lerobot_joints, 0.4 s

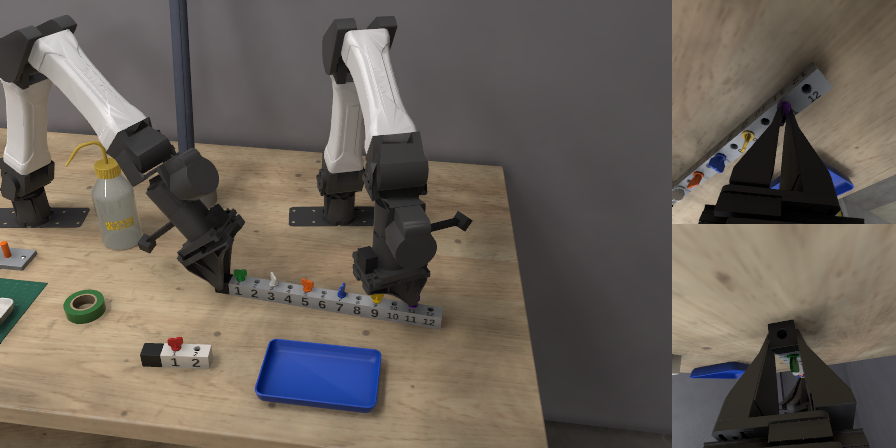R joints 58 21 109 14 80 -14, 279 92 20, 15 59 -79, -97 25 0, 25. L joints -12 13 108 59 90 -81, 357 407 44, 0 0 -100, 93 36 0, 7. Camera 1117 256 710, -82 3 -57, 3 100 1
{"right_j1.pos": 58.2, "right_j2.pos": 20.6, "right_j3.pos": 109.2, "right_j4.pos": 14.0, "right_j5.pos": 79.7, "right_j6.pos": -13.9, "right_grip.pos": 33, "left_j1.pos": -11.9, "left_j2.pos": 12.6, "left_j3.pos": 108.2, "left_j4.pos": 58.9, "left_j5.pos": 90.1, "left_j6.pos": -81.0, "left_grip.pos": 10}

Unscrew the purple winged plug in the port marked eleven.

{"right_j1.pos": 58.2, "right_j2.pos": 20.6, "right_j3.pos": 109.2, "right_j4.pos": 13.9, "right_j5.pos": 79.8, "right_j6.pos": -13.8, "right_grip.pos": 19, "left_j1.pos": -14.3, "left_j2.pos": 18.6, "left_j3.pos": 100.5, "left_j4.pos": 60.7, "left_j5.pos": 90.3, "left_j6.pos": -42.4, "left_grip.pos": 0}
